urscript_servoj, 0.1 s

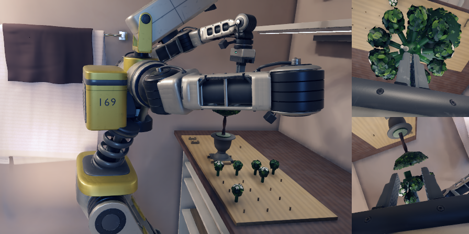R joints 109 61 -106 117 -32 40 129, 391 -66 1073, 2 89 -46, -99 9 13, 39. L joints 115 24 -87 89 -67 103 -120, 427 75 1122, 0 0 -100, 13 99 0, 4. Torso joints 386. Base. Camera -163 -886 1255, 33 91 -25, 94 -33 6
servoj([1.9000, 1.0667, -1.8569, 2.0496, -0.5576, 0.6965, 2.2440]) # right
rq_move(165) # right
servoj([2.0043, 0.4240, -1.5201, 1.5484, -1.1722, 1.7957, -2.0936]) # left
rq_move(246) # left
set_torso([0.386])
set_base([0.000, 0.000, 0.0000])

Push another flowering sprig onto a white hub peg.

servoj([1.8907, 1.1372, -1.9245, 2.1000, -0.6799, 0.7691, 2.1923]) # right
servoj([2.0136, 0.4251, -1.5338, 1.5493, -1.1648, 1.7867, -1.9513]) # left
rq_move(255) # left
set_base([0.000, 0.000, -0.0006])
